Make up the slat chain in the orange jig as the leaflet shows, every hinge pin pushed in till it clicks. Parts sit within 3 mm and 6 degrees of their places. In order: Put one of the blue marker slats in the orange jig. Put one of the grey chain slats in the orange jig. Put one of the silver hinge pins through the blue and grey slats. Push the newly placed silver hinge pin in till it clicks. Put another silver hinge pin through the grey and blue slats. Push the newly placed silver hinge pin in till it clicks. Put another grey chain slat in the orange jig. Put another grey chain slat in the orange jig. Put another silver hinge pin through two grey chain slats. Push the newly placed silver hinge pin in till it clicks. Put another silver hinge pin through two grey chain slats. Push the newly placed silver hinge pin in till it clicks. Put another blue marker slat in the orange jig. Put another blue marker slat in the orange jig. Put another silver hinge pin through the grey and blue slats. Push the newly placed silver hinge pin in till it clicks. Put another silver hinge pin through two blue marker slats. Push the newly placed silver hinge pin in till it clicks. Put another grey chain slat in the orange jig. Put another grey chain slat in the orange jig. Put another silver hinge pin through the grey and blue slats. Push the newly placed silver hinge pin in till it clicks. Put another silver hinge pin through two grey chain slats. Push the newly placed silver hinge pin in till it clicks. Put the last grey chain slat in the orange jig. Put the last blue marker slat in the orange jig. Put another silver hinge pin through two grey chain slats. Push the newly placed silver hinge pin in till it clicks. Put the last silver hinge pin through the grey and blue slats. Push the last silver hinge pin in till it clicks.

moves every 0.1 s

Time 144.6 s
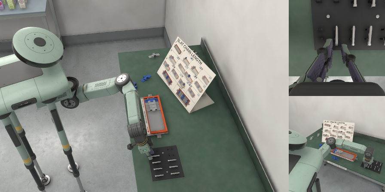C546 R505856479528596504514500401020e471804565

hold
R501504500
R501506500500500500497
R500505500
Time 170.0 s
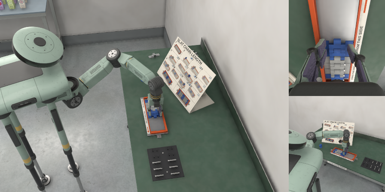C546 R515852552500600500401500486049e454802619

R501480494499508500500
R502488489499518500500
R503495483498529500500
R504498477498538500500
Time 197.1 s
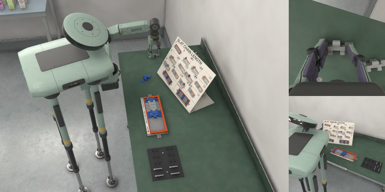C546 R517858701500600500592500539051e428813689

hold
R500500500
R501500500500500500485
hold
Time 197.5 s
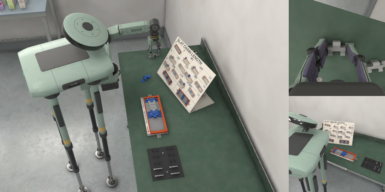C546 R517858701500600500592500539050e428813689

hold
hold
hold
hold
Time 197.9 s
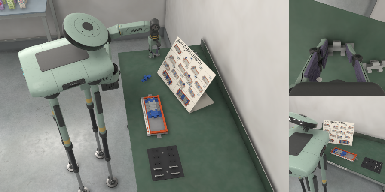C546 R517859701500600500592500539042e428813689

R499500500500500500492
hold
R500500500
hold
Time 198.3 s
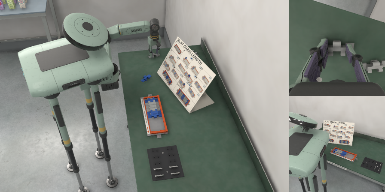C546 R516859701500600500592500539042e428813689

hold
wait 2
R500487500
R499474499500501500500
R497473492500505500500
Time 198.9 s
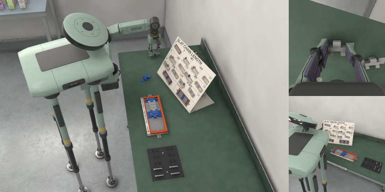C546 R516853701500600500592500538042e429810689

R494480484500511500500
R488488469500520500500
R484494454500529500500
R482498443500535500500e485501497
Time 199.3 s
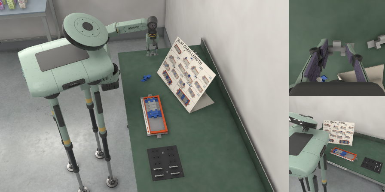C546 R512847688501600501599499512042e424809687

R483500436500540501500e486492494
R485501434499541501500e494495497
R488501433499541501500e505502502
R491501432499542501500e517505506
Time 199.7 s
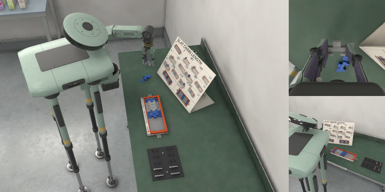C546 R505847661501600501589500454042e421808686

R494500432499541501500
R496500431498542501500
R499500432498541501500
R502501431499542501500e560494501
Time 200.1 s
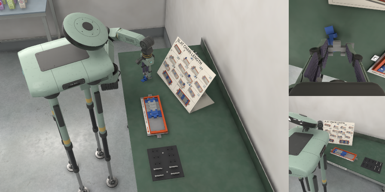C546 R503847636501600501553500415042e437808689

R503500432499541500500e565490494
R505500433499540500500e571489487
R506500435499539500500e579496481
R508500434499539501500
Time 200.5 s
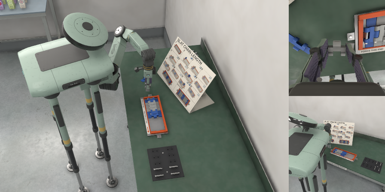C546 R505847604501600501490501401042e467804684

R509500434499540501500
R510500432499541500500
R511500432499541500500e567495446
R512500432499540500500e559496441
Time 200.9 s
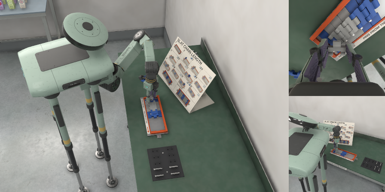C546 R509847576500600501436501423042e499801664

R513500432499541500500
R512500437499538499500
R511501441498535499500
R508502455498527500500
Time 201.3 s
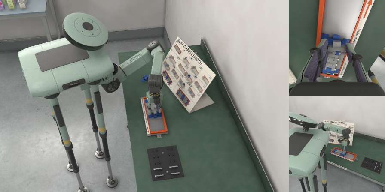C546 R514847550500600501405500469042e518803638

R505504471499518500500
R503510486499509499500
R502516495
R501517499500500500500
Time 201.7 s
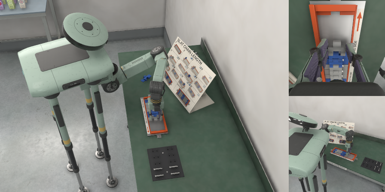C546 R515851542501600500401501486042e523806630

R500513500
R500506500
hold
R500500500
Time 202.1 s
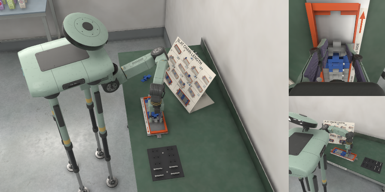C546 R515855542500600500401500486042e523808631

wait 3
R501500501
R503500501e499499502
R504501502e498498503
R502503502
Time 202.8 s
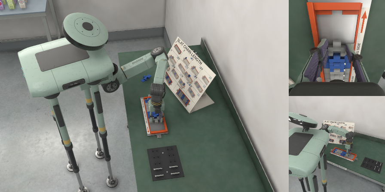C546 R516855542500600500401500486042e523807631

R501504502
R500504503
R500502505
R500501506
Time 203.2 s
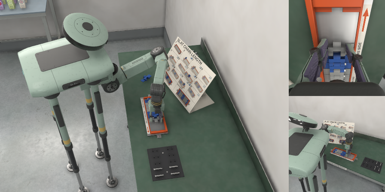C546 R516856543500600500401500486042e522808633

R500501506
R500501506
R500501505
hold
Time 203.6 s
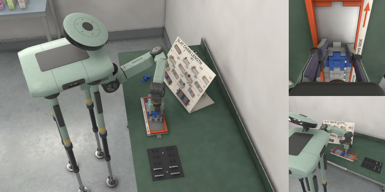C546 R515856546500600500401500486042e522808635

hold
hold
R501501501500500500510
R501501501500500500508
hold
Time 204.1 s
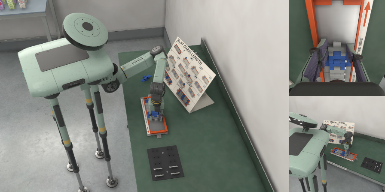C546 R516857546500600500401500486046e522809635

R500500500
R499495500
R500483500
R500476503500498500500
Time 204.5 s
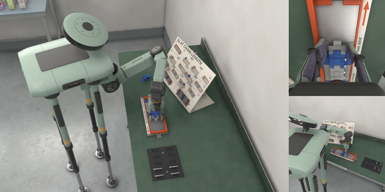C546 R516854546500600500401500486050e521807635

R498480509500493500500
R495488521501486500506
R493494536501476500500
R490497549501466500500e467490549
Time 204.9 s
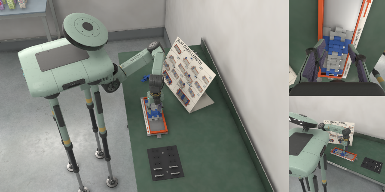C546 R514847555500600500406500465056e516803643

R487499559501460501500e456491557
R485500562501457501500e447494559
R483500564501456502500e439498557
R483500563501456502500e433501552
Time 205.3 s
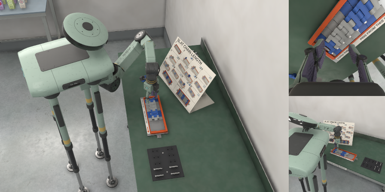C546 R508847581499600501443500418056e494801668

R483500564501455502500e426505547
R484500563501456502500e422507539
R485501565501456502500e417511532
R486500565500456502500e416512522
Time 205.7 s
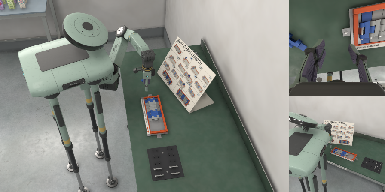C546 R501847608497600499505499400056e461805686

R487500565500456502500e419513513
R490500566500455502500e424511504
R493500567500455502500e432509497
R497500564500457501500e444504492
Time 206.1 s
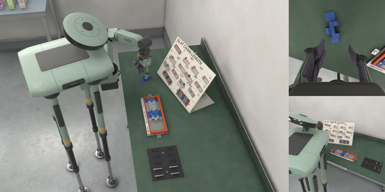C546 R497847636496600495566499424056e428810689

R501500564500457501500e456498489
R506500565500456501500
R513500566500455501500
R521500563500456500500
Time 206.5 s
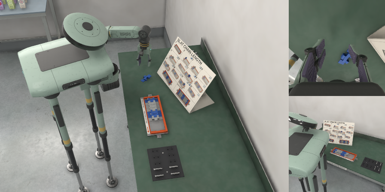C546 R498847659498600492596500471056e414809685

R530500559500456500500
R538501553500456500500
R546501548500456500500
R552500541501456499500
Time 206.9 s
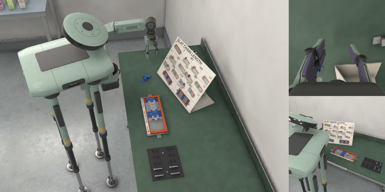C546 R514847686503599490590501543056e424804685

R557499534501456498500e547497506
R561500528501456498500e552501505
R563501523500456498500e556501502
R566500519501456498500e559505499
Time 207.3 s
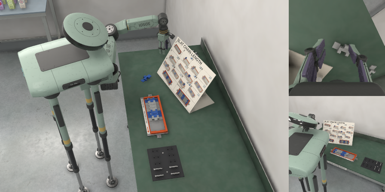C546 R539847698510599494546501589056e445803687

R567500515501456498500e562505494
R566501511501457499500
R568500508502455498500
R565501505502457498500
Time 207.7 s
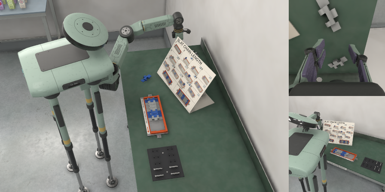C546 R566847704512599501483501598056e473804682

R563504503502459498500
R552508501502467498500
R537513500502477499500
R522513500502486499500
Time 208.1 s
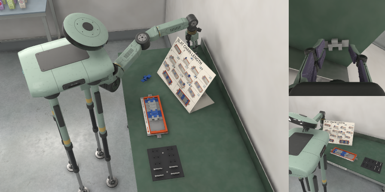C546 R587850704511599508438501578056e498808668

R510508500
R504502500501499499500
hold
hold
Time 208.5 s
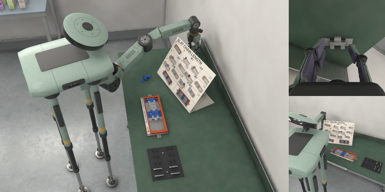C546 R590852705511599510434500575056e501809666

hold
R499508501500501500500
R499515502500501500495
R499516502
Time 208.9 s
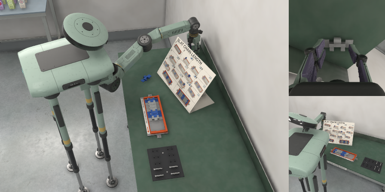C546 R590854705511599510434500575056e499811668

R500511501
R500506500
hold
hold
